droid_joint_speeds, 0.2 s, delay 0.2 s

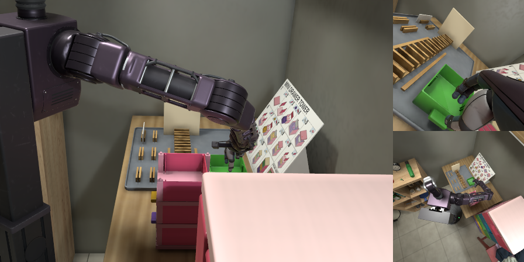R joints 60 70 -99 84 133 -16 -61, 475 -334 867, 9 8 -99, 82 56 12, 27, tips 12 19 104, 20 59 105, 5 59 105, -8 34 55, -18 33 50. Torso joints 752. Base. Camera -608 -846 1525, 78 46 -42, 53 -85 5

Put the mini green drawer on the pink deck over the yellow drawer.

[-0.03, 0.00, 0.03, -0.02, 0.01, -0.01, -0.03, 0.66, 0.000, 0.000, 0.000, 0.000, 0.000, 0.000, 0.000, 0.000, 0.000, 0.000, 0.000, 0.000, 0.000, 0.000, 0.000, 0.000, 0.000, 0.000, 0.00]
